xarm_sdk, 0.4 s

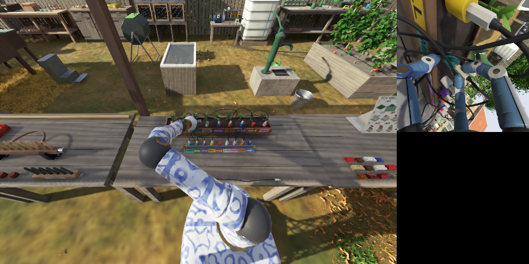R 666 168 138, 73 -31 -61, 56 -24 79, 34, tips 0 -52 147, 13 -1 142, -10 -1 140. Base. Head 0 51. Camera 15 151 825, 63 0 -78, 0 -100 0
arm.set_servo_cartesian([665.9, 168.5, 137.6, 127.9, -0.2, 67.0])
arm.set_gripper_position(203)
arm.move_thumb(0.0, -51.6, 146.6)
arm.move_index(12.8, -0.6, 141.6)
arm.move_middle(-10.5, -1.4, 140.3)
base.move(0.0, 0.0, 0.0)
head.move(-0.3, 51.1)

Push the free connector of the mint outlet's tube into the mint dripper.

arm.set_servo_cartesian([666.7, 167.7, 135.1, 129.2, -0.5, 66.3])
arm.set_gripper_position(224)
arm.move_thumb(0.0, -41.4, 146.5)
arm.move_index(16.8, 9.4, 146.6)
arm.move_middle(-16.5, 9.6, 146.3)
base.move(0.1, 0.1, 0.0)
head.move(-0.2, 51.1)
